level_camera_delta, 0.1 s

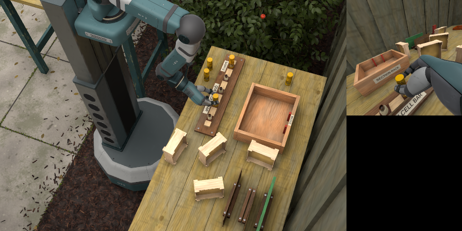R 52 1578 952, 80 57 18, 22 0 -98, 13, tips 17 28 124, 16 68 125, 6 44 67. Camera 1662, -7 87 48, 100 8 0

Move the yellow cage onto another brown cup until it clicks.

R499490500500500500507t499495500i500503500m500500506
